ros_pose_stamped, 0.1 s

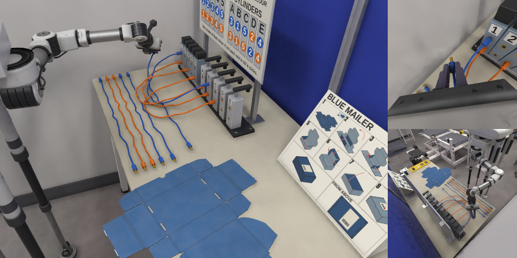R 756 472 138, 38 61 -70, 84 -53 -1, 14. Base. Camera 447 -968 847, 26 73 -63, 94 -33 0
pose: {position: {x: 0.7558, y: 0.4723, z: 0.1385}, orientation: {x: -0.809, y: -0.443, z: -0.336, w: 0.190}}
gripper: {position: 0.0144}
base: {forward: 0.0000, left: 0.0000, turn_left: 0.000}

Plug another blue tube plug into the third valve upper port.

pose: {position: {x: 0.7729, y: 0.4529, z: 0.1405}, orientation: {x: -0.843, y: -0.375, z: -0.351, w: 0.162}}
gripper: {position: 0.0004}
